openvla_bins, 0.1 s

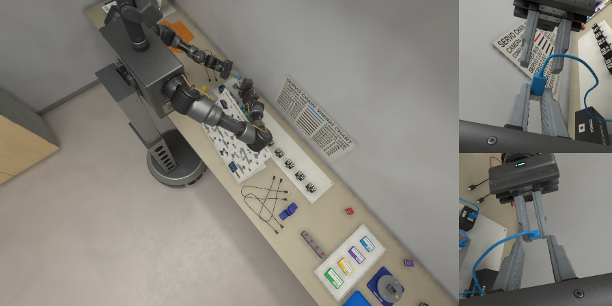R 76 -449 1466, -20 -71 68, 31 -70 -64, 31. L 63 -483 1498, 87 48 -11, -31 70 64, 15. Base. Camera 2284, 6 -32 -94

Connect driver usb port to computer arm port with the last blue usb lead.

127 125 130 128 128 128 71 128 128 128 128 128 128 0 128 128 128
